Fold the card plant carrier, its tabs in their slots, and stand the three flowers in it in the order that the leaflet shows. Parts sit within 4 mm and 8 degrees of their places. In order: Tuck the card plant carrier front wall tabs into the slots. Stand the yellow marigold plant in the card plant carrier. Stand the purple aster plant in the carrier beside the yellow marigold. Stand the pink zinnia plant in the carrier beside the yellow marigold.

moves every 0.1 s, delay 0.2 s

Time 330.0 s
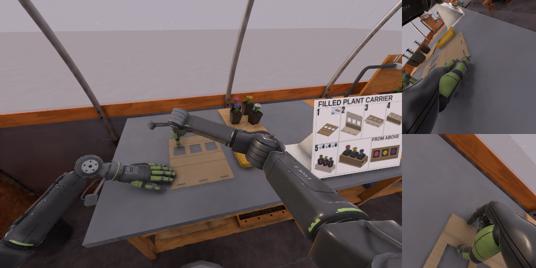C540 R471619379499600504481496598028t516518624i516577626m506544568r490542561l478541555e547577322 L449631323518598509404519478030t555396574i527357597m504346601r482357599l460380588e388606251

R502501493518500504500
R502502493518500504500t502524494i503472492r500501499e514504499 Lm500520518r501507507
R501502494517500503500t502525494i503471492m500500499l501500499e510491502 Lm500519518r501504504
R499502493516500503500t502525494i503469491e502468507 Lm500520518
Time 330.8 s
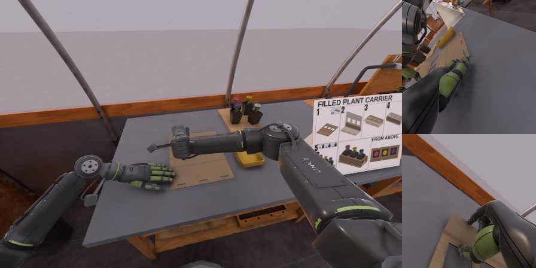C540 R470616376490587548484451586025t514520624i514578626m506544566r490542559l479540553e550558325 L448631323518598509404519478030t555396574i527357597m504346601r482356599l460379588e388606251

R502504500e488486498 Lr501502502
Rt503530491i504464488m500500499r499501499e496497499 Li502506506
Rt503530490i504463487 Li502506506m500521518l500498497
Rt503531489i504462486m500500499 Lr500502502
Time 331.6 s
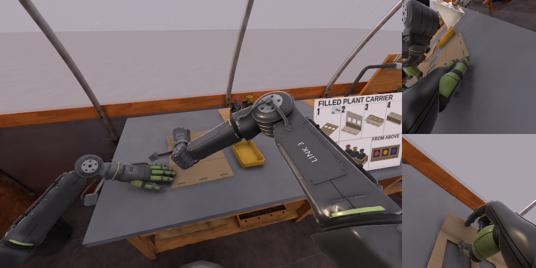C540 R471616375489582556485443581000t516541619i522549618m506545564r490543557l479541552e544548324 L448630323517598509404519478030t555396574i527356596m503346600r482356598l461379588e388606251

R501496500499500500500t499476505i496527507m500500506r500499504
R500493503493500499500m500500502l500500504 Lm502523520r501501501
R500492506486500497500i499506500m500498503r500500502l500500502 Lr500501500
R499493509483500496500t500496500r500500502e507490499
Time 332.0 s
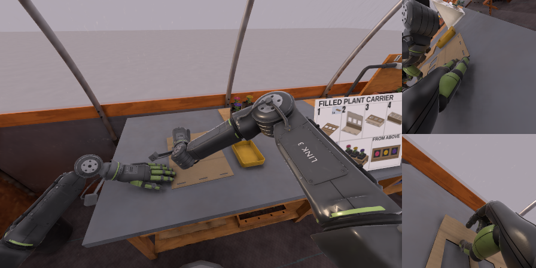C540 R471615375489583555484444582024t515521624i516575626m506545572r490541563l479539558e544546323 L448630323517598509404519477030t555396574i527356596m504346600r483356598l461379588e388606251

R498496511482500496500m500499502r500500502l500500501e506498500 Li501507507r500501501
R498500512481500497500r500500502e502500500 Lm502524521
R499502511481500497500e495500500
R499504509482500497500 Lm502525521
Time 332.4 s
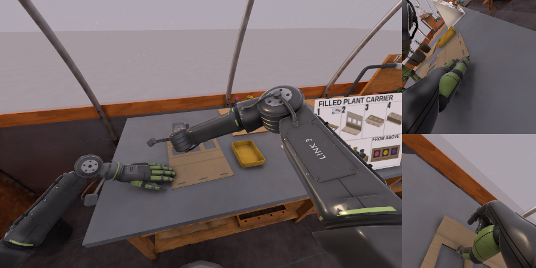C540 R471614378494594532482467593031t515515624i515578625m506543574r490541565l479539559e546544323 L448631323517598509404519477030t555396574i527356596m504345600r483356598l461379588e388606250

R499505507482500496500
R499506505481500496500 Li501507508
R500506502482500497500
R501504495486500498500 Lm503526521
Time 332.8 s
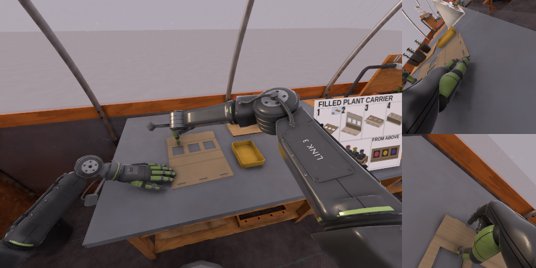C540 R470616381499600505481495598031t515515624i515578625m506543574r490541566l479539560e541547323 L448631323517598509404519477030t555396574i527356596m504346601r483356598l461379588e388606250

R503500489490499498500 Li501507507r500500501
R503497488493500498500 Lm503526522
R503495490493500499500i500496500
R501491494493500499500 Li500507507r500500499
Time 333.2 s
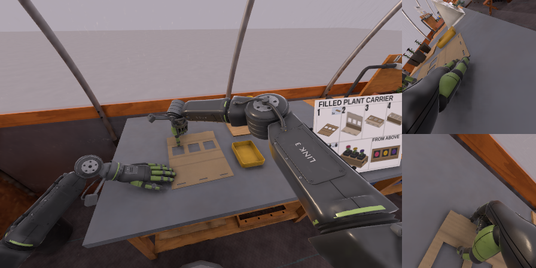C540 R471618378503599486481514597032t515515624i515581625m506543574r490541566l479539560e539548323 L449631323518598509405519478030t555396574i527357597m504346601r483355598l461379588e388606250

R501487497494500499500i501493500 Lr500501500
R502483492502500500500i501492500 Lr500500499
R503481485510500501500i501491500 Lm502526521
R505481477513500502500t500501500i501491500 Lr499499498
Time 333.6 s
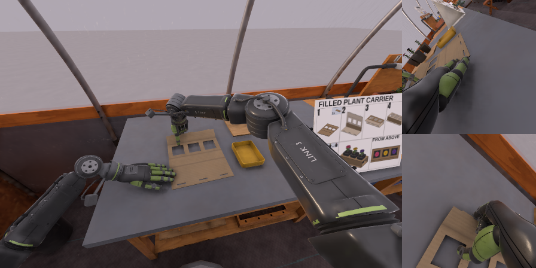C540 R471613376504597478482522596033t515515624i514582625m506543574r490541566l479539560e540546322 L449631323518598509405520478029t555396574i527357597m505346601r483356599l461379588e388606250

R506482472512499503500i501490500 Li499507506m502527521
R506483471509499502500 Li499506506r499499497
R505484472505500501500i501491499
R505486471502500500500 Lr500498496
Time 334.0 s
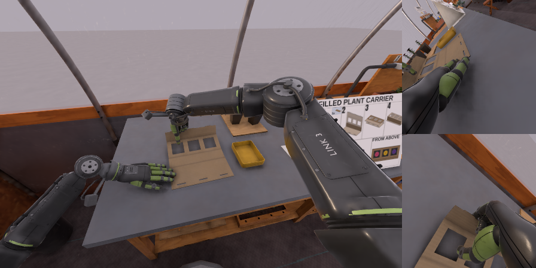C540 R473605368500600496481504598032t515515624i515581626m506543574r490541566l479539560e549535321 L449631323518598509405520478029t555396574i527358597m504347602r482356599l461379588e388606250

R505487469501500500500i502486499 Li499506507r500498496
R506490465503500501500i502486499 Li499506506r500498495
R507495460505499501500i502485499 Lr500497494
R508501457507499501500m500501501 Lr499496494
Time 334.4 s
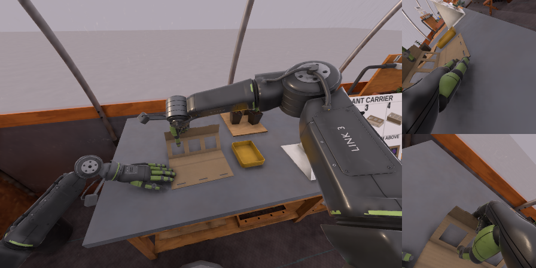C540 R475598357500600502482498598032t515515624i514582625m506543574r490541566l479539560e554528319 L448631323518598510405520478029t555396574i527357597m504347602r482356599l461379588e388606250

R508506458508500501500e501490496 Li500505506r500499500
R508511460508500502500e494493497 Li500506506r500502504
R506512466507499502500i500499500e491498499 Li500505506
R502500488i500501500
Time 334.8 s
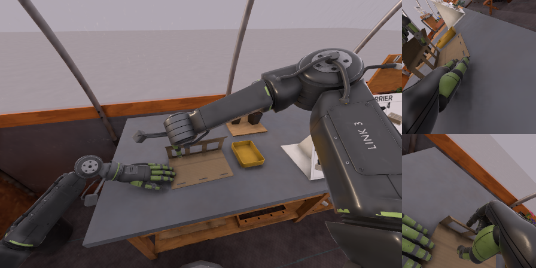C540 R478598340497599514482486597026t515516624i516570625m506544574r490541566l479539560e554524317 L448631323518598509405519478029t555396574i526357597m504346601r482352594l460379588e388606250

R498485511499500499500i500503500
R495475530496501499500i500504500 Li500505505m504527522
R493474539494500499500i499504500 Li500506506
R492476545493500499500i499503500 Li500505505
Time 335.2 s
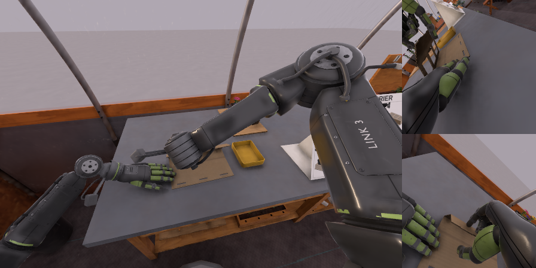C540 R479596338497598517481482597028t515516624i516573625m506544575r490541566l479539560e555522316 L449631323518598509405519478030t555396574i526357597m504346601r482355598l460379588e388606251

R493480545492500499500i499503501
R493484538493499499500
R495488529495499499500i500501500 Li500506506
R497493516
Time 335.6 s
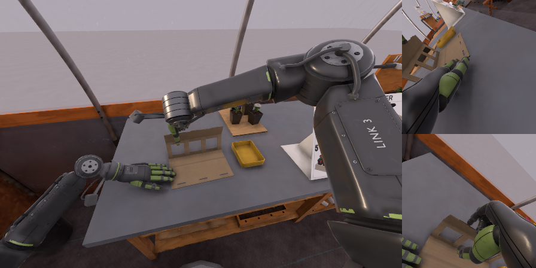C540 R475586355499600506481494598030t515516624i515578625m506544575r490541566l479539560e555523316 L448631323518598509404519477030t555396574i527356597m504346601r482355598l460379588e388606250

R499497505
hold
hold
Lm504528522
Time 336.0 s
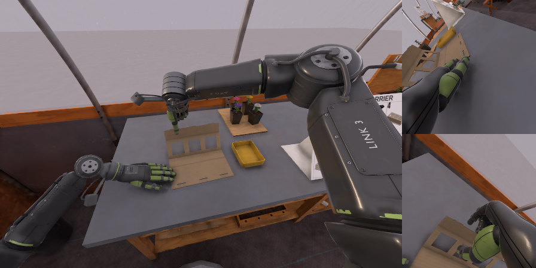C540 R474584361499600503481497598030t515516624i515578625m506544575r490541566l479539560e553523317 L448631323518598509404519478030t555396574i527357597m504346601r482355598l460379587e388606250

hold
R500500501
R500501502
hold
hold
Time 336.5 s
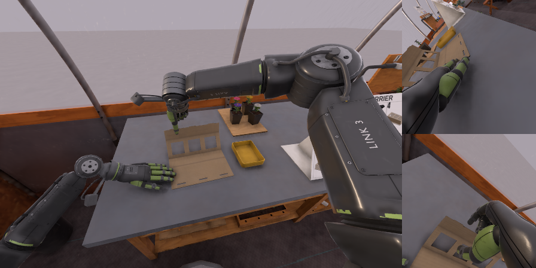C540 R474584361499600503481496598030t515516624i515578625m506544575r490541566l479539560e553524317 L448631323518598509405519477029t555396574i527357597m504346601r482355598l460379587e388606250

hold
R496501514499499500500t500505500i500495500 Li499505506
R491502529
R487504542498498500500
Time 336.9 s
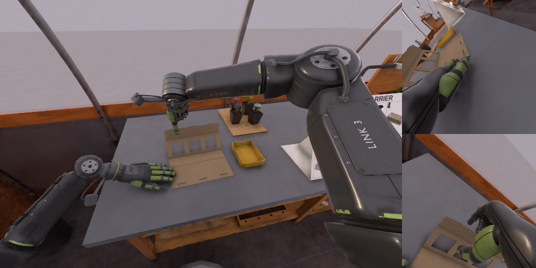C540 R473584364499600503480497598029t515516624i515577625m506544575r490541566l479539560e552525318 L448631323518598509405519477029t555396574i527357597m504346601r482355598l460379587e388606251

R486508543498497500500t501510499i501491499m500500499r500500499l500500499
R493521526499497500500t500501500i500499500r500499500l501500500 Li500505505
R499530503t501511498i501489498m500500498r500500499l500500499
R506520481500500500500t499496501i499504501m500500501r500500501l501500500
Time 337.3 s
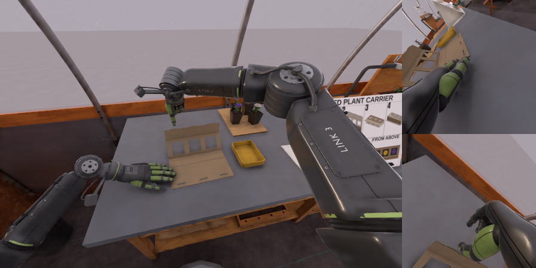C540 R468589378500600500477500597017t515525624i516569625m506544574r490541565l479539559e543533320 L449631323518598509405520478030t555396574i527356597m505346601r482355598l460379587e388606250

R509503466m500500501 Li499505505
R511493459t499491501e520479494 Ll500498497
R511494457t500493500i500502500 Lm503527522
R511500459498500499500t500495500
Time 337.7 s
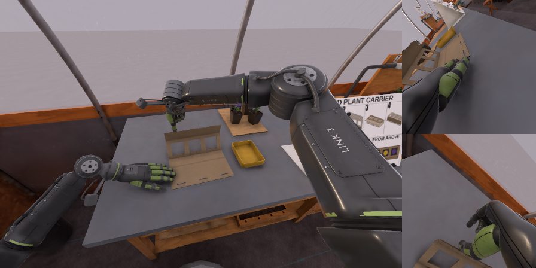C540 R471593367500600500476500597020t515523625i515572626m506544574r490540566l479539559e549530320 L448631323518598509405519477029t555396574i527357597m505346601r482355598l460379587e388606250

R510507462495500499500
R509513467492500498500
R508517471490500497500
R507520476489500497500
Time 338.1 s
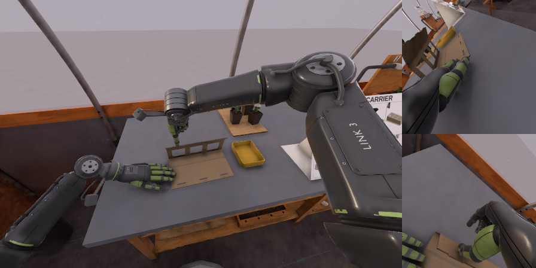C540 R475595350501600494477506597024t515519624i515573625m506544574r490540566l479539559e555527318 L448631323518598509405519477030t555396574i527357597m504346601r482355598l461379588e388606250

R506521480490500498500t500499500
R505522484491500498500 Li499505506
R504522487492500498500t501500500 Lr500499499
R503523489493499498500 Lr500500499
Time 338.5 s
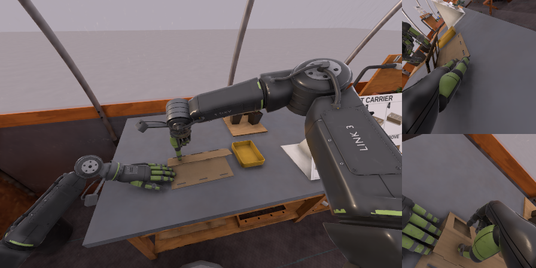C540 R478604341504598480477521595024t515519624i515573625m506544574r490540566l479539559e555530320 L448631323518598509405519477030t555396574i527356597m504346601r482355598l461379588e388606250

R503521490494499499500 Lm503528523r500501500
R504514488497500499500 Lr500501500
R505506485t500501500 Li499505505
R505501482502500501500e502492497
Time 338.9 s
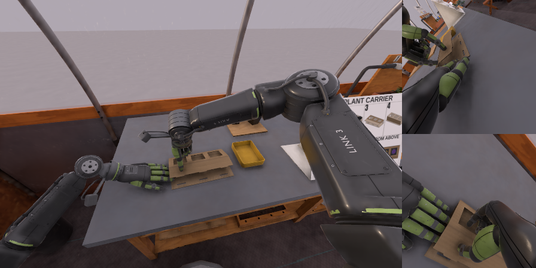C540 R479612335507596472477529593024t516519624i515573625m506544574r490540566l479539559e555535321 L448631323518598509405519478030t555396574i527356597m504346601r482356597l461379588e388606250

R505498481505500502500e504491497 Li499505505
R505497481507500502500t500504500i501492499m500500499r500500499e502491497 Li499505506
R505497481508500502500t500514498i502480497m500500497r500500497l500500498 Lm503529523
R504497484508500501500t502527492i504467491
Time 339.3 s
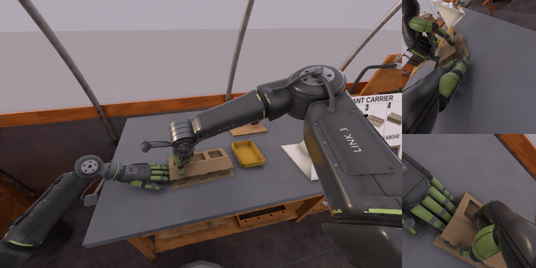C540 R481612328505598478477522595025t516521624i515579626m506544574r490540566l479539559e556532320 L448631323518598509404519478030t555396574i527356596m505346601r482356597l461379588e388606250

R503496486508500502500t503532488i505463487m500500497r500500497l500500497 Li499505505
R503496488508500502500t502518493i503479493m500500497r500500497 Li499504504
R502496489509500502500t501509498i501491498m500500497l501500498
R502496490509499502500t500502500i499500501m500500497r500500497l501501498 Li499505505
